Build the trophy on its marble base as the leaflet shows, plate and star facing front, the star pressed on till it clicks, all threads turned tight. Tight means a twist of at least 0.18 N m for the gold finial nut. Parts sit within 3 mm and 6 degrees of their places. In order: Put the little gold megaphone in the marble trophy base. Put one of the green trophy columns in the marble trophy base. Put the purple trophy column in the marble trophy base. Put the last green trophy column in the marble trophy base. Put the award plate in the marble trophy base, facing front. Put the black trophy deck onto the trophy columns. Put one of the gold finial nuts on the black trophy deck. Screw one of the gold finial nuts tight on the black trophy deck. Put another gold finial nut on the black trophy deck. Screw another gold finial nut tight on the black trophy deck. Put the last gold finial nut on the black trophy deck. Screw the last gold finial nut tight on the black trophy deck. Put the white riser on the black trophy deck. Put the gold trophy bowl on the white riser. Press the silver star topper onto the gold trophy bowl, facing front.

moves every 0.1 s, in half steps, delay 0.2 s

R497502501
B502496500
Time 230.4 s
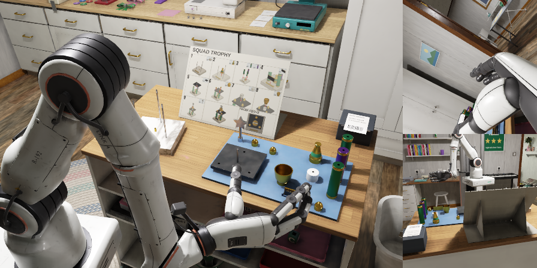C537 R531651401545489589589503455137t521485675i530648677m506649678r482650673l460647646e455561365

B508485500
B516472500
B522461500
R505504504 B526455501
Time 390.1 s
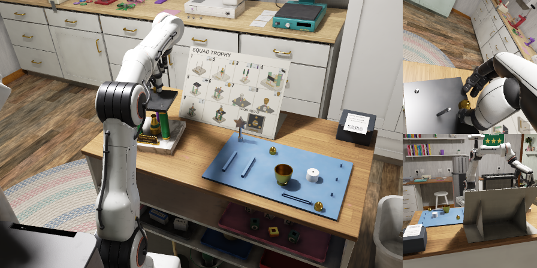C537 R445669557500600500448500585040t521532678i533593678m508593678r486557594l470555584e447612430

R484504548t500509499
R504502546t496510498
R528502525t494507499
R539502497t497502499
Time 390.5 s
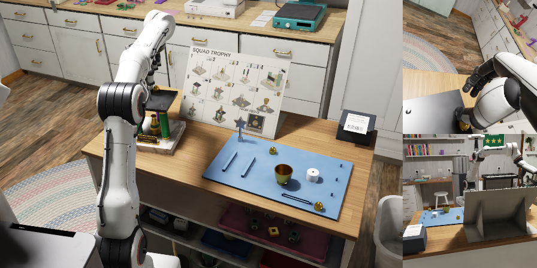C537 R441670567501600499448501585033t525539677i533593678m508593678r486557594l470555584e447618440

R540500473
R530500457t499497501
R510500452t500492502
R488502456t504488503
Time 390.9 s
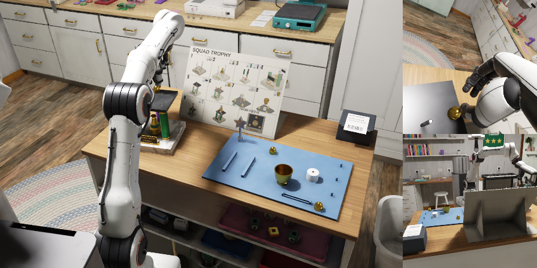C537 R450669563501600501448500585024t518549674i533593678m508593678r486557594l470555584e449616436

R466506473t506490502
R455506492t508495502
R457504519t505501501
R466500539t503505500
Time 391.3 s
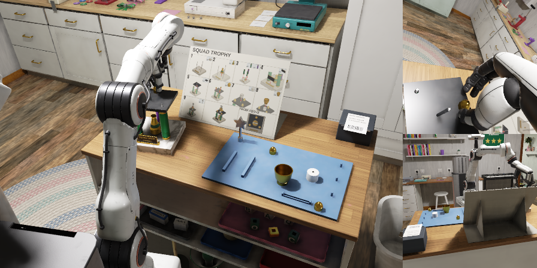C537 R445670557500600500448500585040t521532678i533593678m508593678r486557594l470555584e447612430

R484502548t500509499
R506504547t497510498
R535504528t494507498
R553502501t496503499
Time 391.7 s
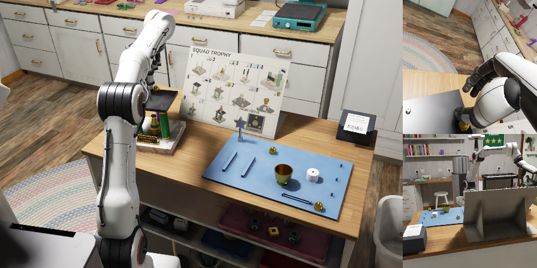C537 R442670567501600499448501585034t525538678i533593678m508593678r486557594l470555584e447618440

R551498473t497500500
R534500452
R508500442
R487500445
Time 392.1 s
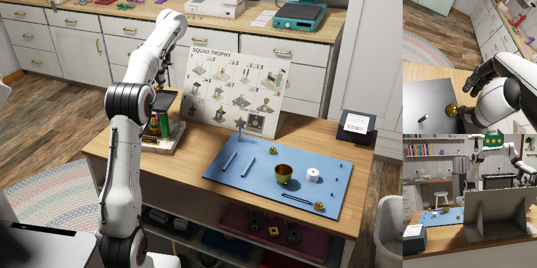C537 R451670563500600500448500585032t521541677i533593678m508593678r486557594l470555584e450616437

R483500465
hold
hold
hold
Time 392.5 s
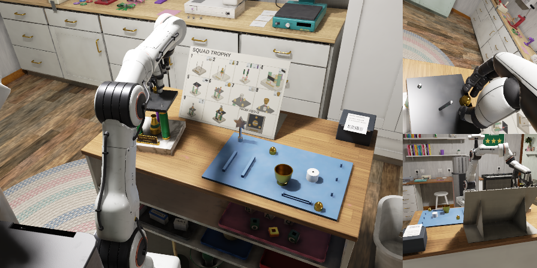C537 R449669555500600501448500585032t521540677i533593678m508593678r486557594l470555584e448611428

R499490497t500498500i500501500m501501500
R499482497500496500500
R499486497500484500500
R500498500500470500500
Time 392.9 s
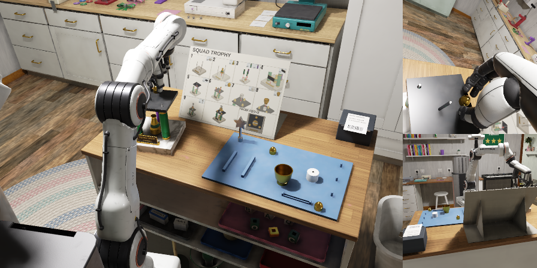C537 R449667555500600500447500585034t521539677i533594678m509594678r486557594l470555584e448612429

R502502501499458502500
R501502498497452501500
R500502500497450501500
R500502500499450502500
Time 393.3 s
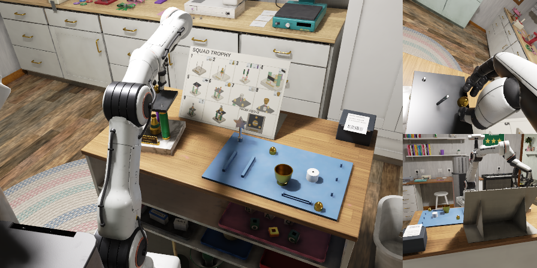C537 R449667555501600501422500562035t521538677i533594678m509594678r486557594l470555584e451617438

R501504498497452501500
R501504498497456501500
R498504499497466501500
R499504497497474501500
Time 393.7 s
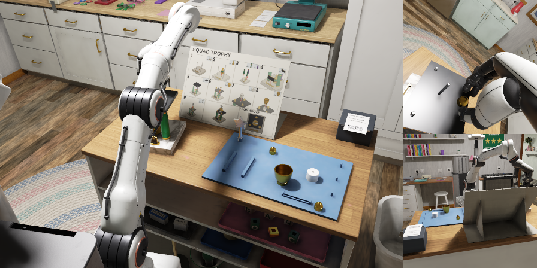C537 R450667556500600501406500535035t521538677i533594678m509594678r486557594l470555584e456630452

hold
R498504495498496499500
hold
hold
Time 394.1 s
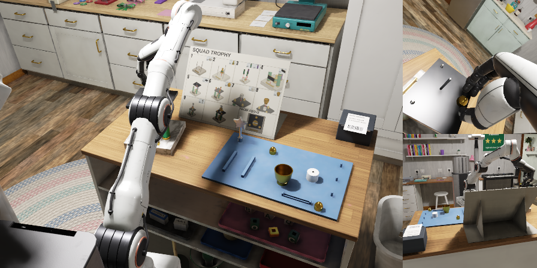C537 R450667556500600501403500523035t521538677i533594678m509594678r486557594l470555584e457639459

hold
hold
hold
R498502495
hold
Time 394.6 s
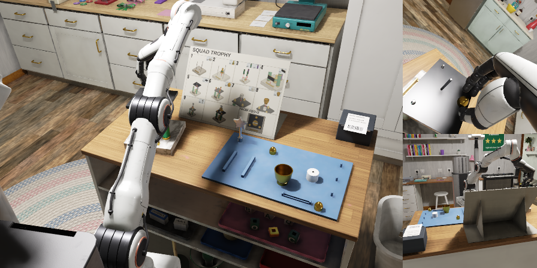C537 R450667556500600500403500523035t521538677i533594678m509594678r486557594l470555584e457639459

hold
hold
R501514498t501506500i500494500m500494500
R502524496
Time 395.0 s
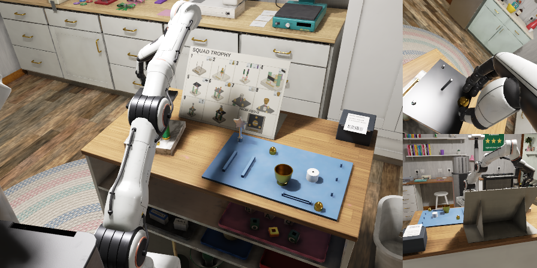C537 R449667555500600500403500523035t521538677i533594678m509594678r486557594l470555584e457638459

R500518496t500506500i500494500m500494500
R499506497500500500500t500505500i500494500m500494500
Rt500505500i500494500m500494500
R501502498500502500500t500505500i500494500m500499500
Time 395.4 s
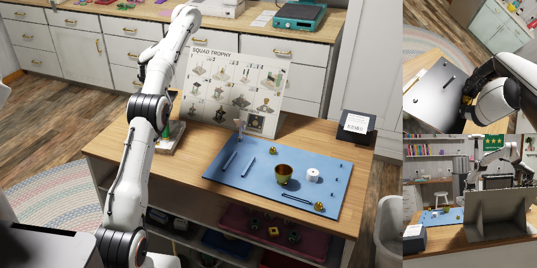C537 R450670555500600500403500523021t521545677i533587678m509587678r486557594l470555584e457636457

R502502496500514500500t500507498i499496498m499497498
R500504496500526500500t502519493i498491496m499491495r500501496l500501497
R500502496502538501500t504531488i497485494m499484493r500500496l501500496
R499500497503544499500t505533487i497483494m499483493r500500496l501501496
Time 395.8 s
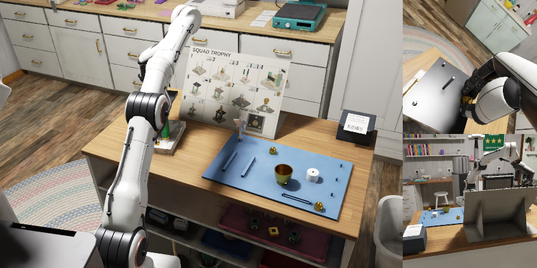C537 R450671555500600499407500536016t520548676i533584678m509585678r486557592l470556583e456631453

R499500497503550499500m499483493r500500496l501501496
R499500497503554499500r500500496
R499500497503556499500r500501496l500501497
R499500497503556499500r500501496l500501497
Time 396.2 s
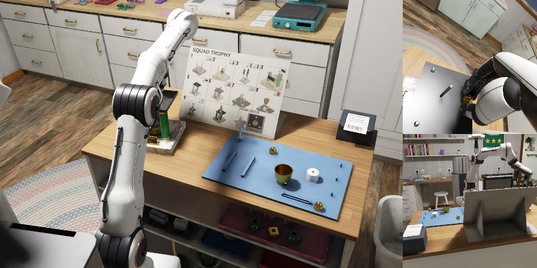C537 R450671555500600499424501565014t520549676i534583678m509584678r486557587l470557578e452618439

R499500497504554497500
R499500497504552497500r500501496l500501497
R499500497503548499500
R499500497503546499500r499501497l500501497
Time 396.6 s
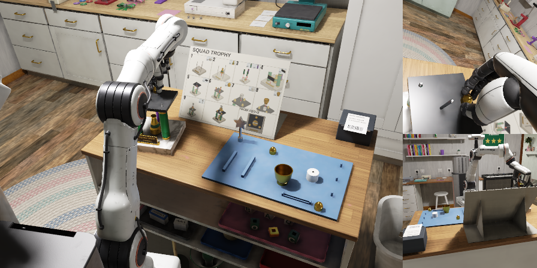C537 R449671555499600499456501590014t520549676i534583678m509585678r486558583l470558575e447611427

R499500497502544496500
R499500497502540496500t506532487r499502498
R499498497501538498500
R499500497501536498500
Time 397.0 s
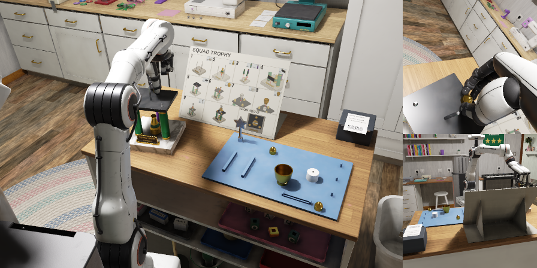C537 R449671555500600500487500599014t520549676i534584678m509585678r486559580l469559572e443607420

R499498497501532498500
R500498500501528498500
R500498500501518498500
hold
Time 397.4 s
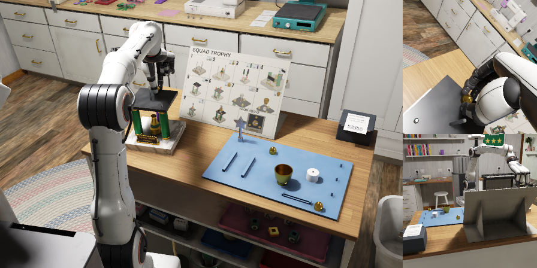C537 R449671555499600500512500599014t520549676i534584678m509585678r485560580l469559572e441606418

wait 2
Rt503517495i498491497m500491496
Rt500501500i500500501m500499500
Rt500499500i500501500m500501500
Rt500499500i500502500m500502500
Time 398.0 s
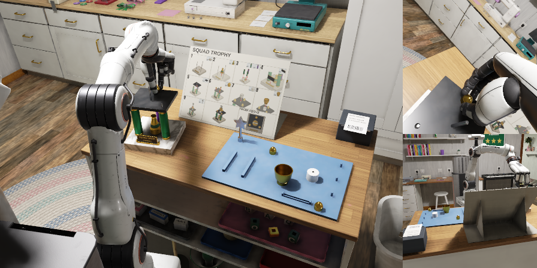C537 R449671555500600501514499599015t520548676i534584678m509585678r485560580l469559572e441606418

Rt500499499i500502499m500502499
Rt500499499i500503499m500503499
Rt501492500i500509500m500507500r500500504l501498504
Rt502492500r500498505l500498504
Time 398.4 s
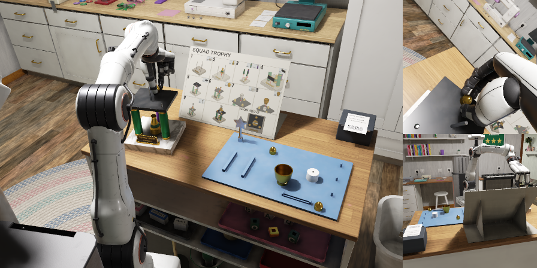C537 R449670555500600501515499599020t519546676i534586678m509587678r485560580l469559572e441606418

Rt502495500i500505500r501496506l501497508
Rt501499501r500498507l501498506
R499498497l501500505
R499492497t501499501r500501505l500501504
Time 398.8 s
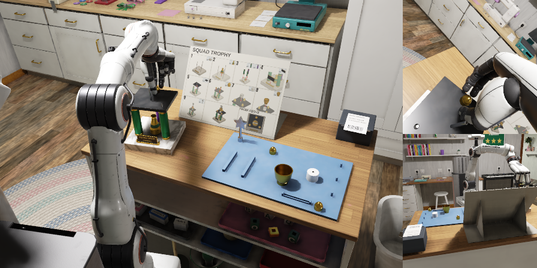C537 R449670555500600500515500599033t521540676i534594678m509594678r486557586l469556578e441606418

R499486497500500500500r500500503l500500503
R501482498r500500503
R501486498500494500500r500500502l501499501
R501494498500482500500r500500502
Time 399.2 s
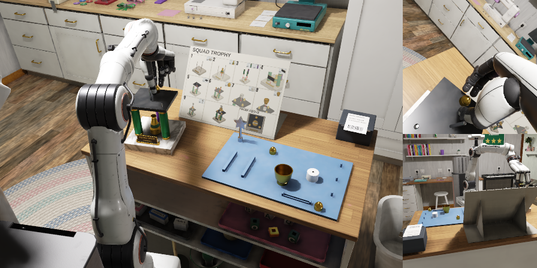C537 R449668555500600500515500599034t522539677i534594678m509594678r486557592l469556584e441606418

R501502498500474500500
R501502498500470500500
R501502498499466502500
R500502500499464502500
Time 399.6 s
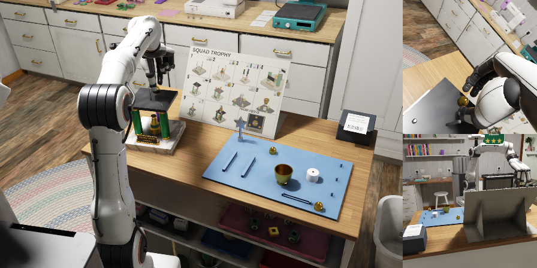C537 R449667555501600500500500600034t522539677i534594678m509594678r486557594l470555584e442607419

R503502499499464502500
R501500498499462502500
R501502498499460502500
R500504500499458502500
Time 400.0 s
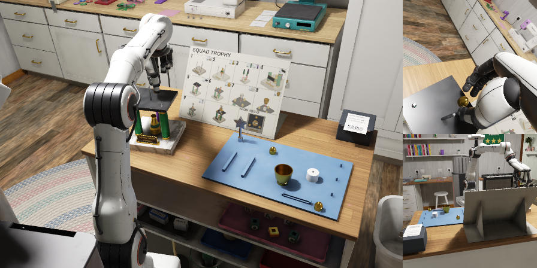C537 R449666555501600500473500596034t522539677i534594678m509594678r486557594l470555584e445609423

R503504499499454502500
R503502499499452502500
R501502498499450502500
R501504498497450501500
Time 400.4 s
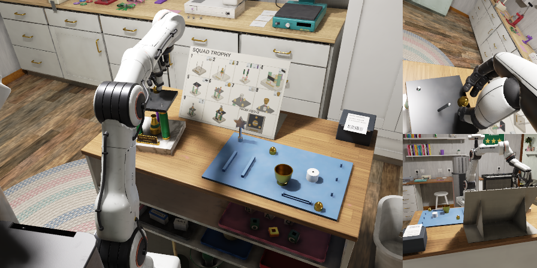C537 R450666555501600500442500581034t522539677i534594678m509594678r486557594l470555584e449613432

R500504500497450501500
R500504500497452501500
R501504498497456501500
R501502498497460501500
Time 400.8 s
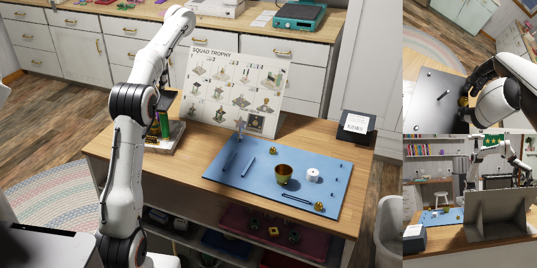C537 R450666555501600501413500550034t522539677i534594678m509594678r486557594l470555584e454623445

R499502497496468500500
R499504497496476500500
R498506495497484501500
R498506495
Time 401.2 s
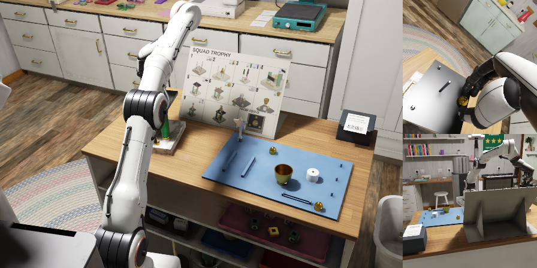C537 R450666556500600501404500529034t522539677i534594678m509594678r486557594l470555584e457635457

hold
hold
R499502497498500499500
hold
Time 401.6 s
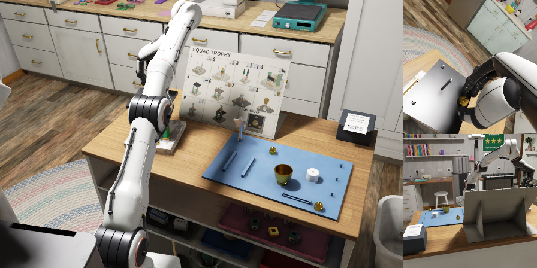C537 R450666555500600501403500524034t522539677i534594678m509594678r486557594l470555584e457638459

hold
hold
R498516495t500506500i500496501m500494500
R499528493
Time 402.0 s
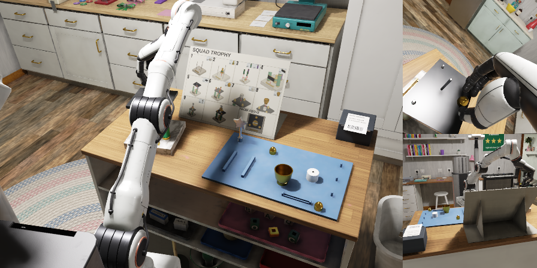C537 R450667556500600500403500524034t522539677i534594678m509594678r486557594l470555584e458640460

R498522495t500506500i500495500m500494500
R499508497t500505500i500493500m500494500
Rt499505500i500493500m500494500
R501502498500502500500t499505500i500494500m500499500
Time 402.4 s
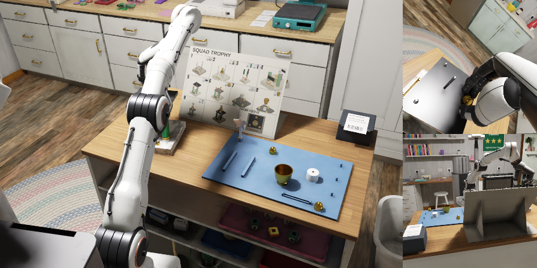C537 R450670555500600500403500524023t522545677i534589678m509588678r486557594l470555584e457635457

R501502498500514500500t500500499i499493499m500500499
R502504496500526500500t500509497i499495498m500494497r500500499
R500504496502538501500t502521493i498489496m499487495r500501496l500501497
R502502496503546499500t504534488i497485494m499482493r500500496l501500496
